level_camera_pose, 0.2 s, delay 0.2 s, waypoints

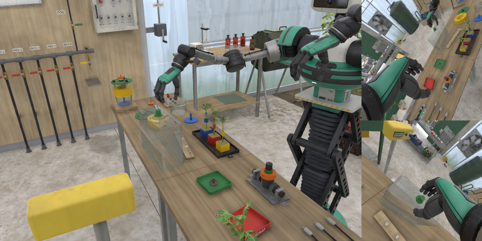R -74 448 1211, -4 100 -3, -82 -5 -57, 52, tips 15 14 125, 21 81 125, 4 80 125, -12 81 122, -27 83 109. L 395 284 913, -7 100 -4, 98 6 -19, 58, tips 15 -10 124, 21 -83 126, 4 -83 126, -12 -84 122, -28 -85 109. Base. Camera 743, -2 42 91, 100 5 0
R482612553496600497418495443052t500500500i500500500m500500500r500500500l500500500 L599571478493600496598506481058t500500500i500500500m500500500r500500500l500500500 B500500500

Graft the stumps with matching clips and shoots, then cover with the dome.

R469617554494600496413493451052 L599571478494600496598505480058l500499500
